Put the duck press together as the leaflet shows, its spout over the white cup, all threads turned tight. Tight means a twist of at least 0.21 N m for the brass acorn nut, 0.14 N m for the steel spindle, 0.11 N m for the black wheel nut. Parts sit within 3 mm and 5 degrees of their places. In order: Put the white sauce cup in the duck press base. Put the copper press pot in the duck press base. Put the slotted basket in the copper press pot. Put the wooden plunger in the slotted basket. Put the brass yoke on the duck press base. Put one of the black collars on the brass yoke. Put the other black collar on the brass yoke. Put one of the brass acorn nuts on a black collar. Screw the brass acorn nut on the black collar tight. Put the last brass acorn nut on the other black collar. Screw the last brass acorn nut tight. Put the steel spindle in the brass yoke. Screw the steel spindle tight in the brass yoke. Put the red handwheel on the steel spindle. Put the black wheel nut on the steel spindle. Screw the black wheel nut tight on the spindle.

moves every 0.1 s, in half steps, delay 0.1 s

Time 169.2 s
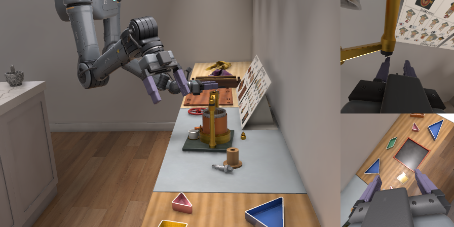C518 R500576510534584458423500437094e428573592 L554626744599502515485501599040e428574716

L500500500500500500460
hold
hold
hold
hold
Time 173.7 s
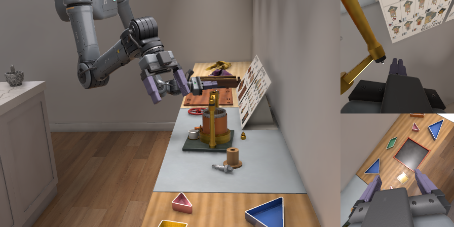C518 R500576510534584458423500437094e428573592 L554626744599502515488450586010e452567763

hold
hold
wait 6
L497500500
hold
L500500500
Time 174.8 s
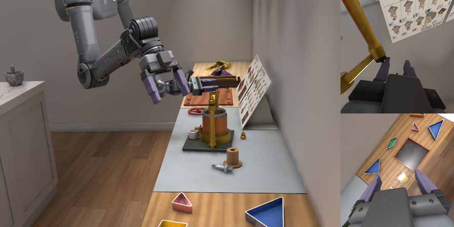C518 R500576510534584458423500437094e428573592 L554626744599502515488451586040e451567763

hold
L500500500493500499500
L500500500457500495500
L500500500418498488500
L502498501400498485500
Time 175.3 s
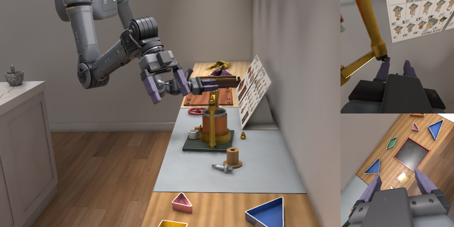C518 R500576510534584458423500437094e428573592 L554626744599502515486481597040e449567762

L501498498395498484500e485504495
L500498500395498484500
L501500498397498485500
L500500500398498484500
L502498501398496484500
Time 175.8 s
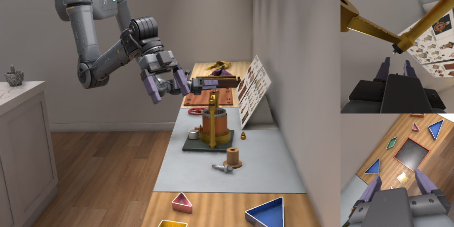C518 R500576510534584458423500437094e428573593 L554625744599502514488566574040e445568761

L501500498397498485500
L500500500397498485500
L502500501397498485500
L502498501398498484500
L500498500398498484500
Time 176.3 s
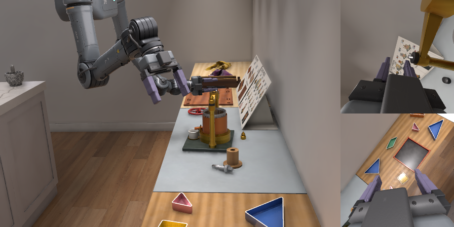C518 R500576510535584458423500437094e428573593 L555625744599502515500599485040e439571757

L500500500397498485500
L501500498397498485500e480506483
L502498501397498485500
L502498501398498484500
L500500500397498485500
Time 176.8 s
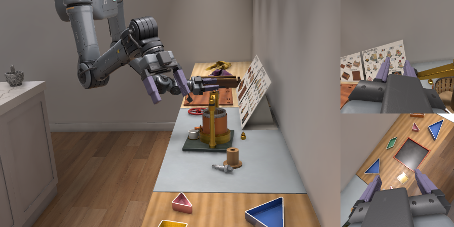C518 R500576510534584458423500437094e428573592 L555625744599502515513532406040e431573750

L501500498397498485500
L500498500398498484500
L500500500398498484500
L500500500397498485500
L503498500397498485500
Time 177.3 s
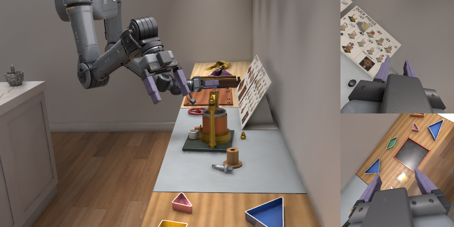C518 R500576510535584458423500437094e428573592 L555625744599502515513445417040e427574743

L503498500397498485500e493502471
L500500500398498484500
L500500500398498484500
L501500498397498485500
L502500501397498485500
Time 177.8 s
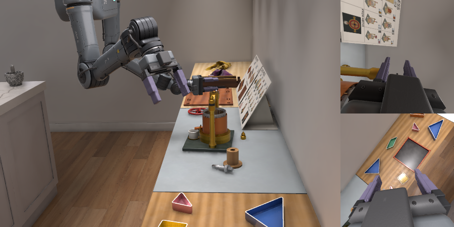C518 R500576510534584458423500437094e428573593 L556624744599502515502400502040e425575733

L502498501398498484500
L502498501398498484500
L503498500398498484500e508498470
L500500500397498485500
L500500500397498485500
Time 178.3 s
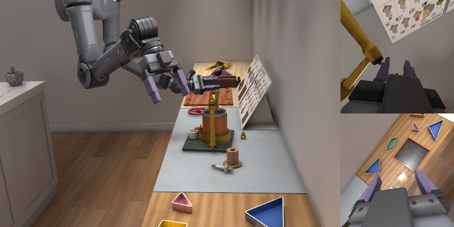C518 R500576510534584458423500437094e428573592 L556624744599502515488456589040e427574721

L503498500405498485500
L503500500443498490500
hold
L497500500497500500500
hold
